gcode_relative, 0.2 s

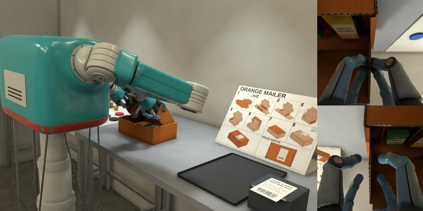R 423 -128 143, 73 -2 -69, 49 72 50, 44, tips 0 -29 124, 28 0 123, 0 28 124, -28 0 124. L 438 100 139, 75 0 -66, -46 72 -52, 2, tips 0 6 121, 8 0 121, 0 -9 121, -6 0 122. Base. Camera -454 -991 448, 70 68 -21, 71 -71 4

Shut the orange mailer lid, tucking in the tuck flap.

T1 G91 G1 X-22.2 Y-3.5 Z6.7 A-2.1 B5.3 C-1.2 S71.9
T1 M100 (thumb) 0.0 -4.6 -0.7
T1 M100 (index) 4.3 0.0 0.1
T1 M100 (middle) 0.0 4.3 -0.8
T1 M100 (ring) -4.2 0.0 0.1
T2 G91 G1 X0.0 Y0.0 Z0.0 A0.0 B0.0 C0.0 S0.0
